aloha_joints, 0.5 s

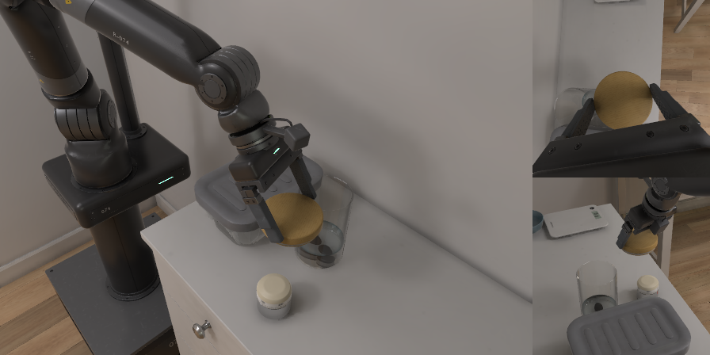R joints 39 23 56 98 -24 41 -172, 685 72 220, 47 14 -87, 28 -96 0, 98. Camera 993 -262 664, -57 52 -64, 67 74 0
[0.675, 0.403, 0.969, 1.704, -0.419, 0.716, -3.008, 0.89]

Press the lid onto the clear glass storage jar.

[0.667, 0.417, 1.030, 1.716, -0.500, 0.727, -2.898, 0.81]
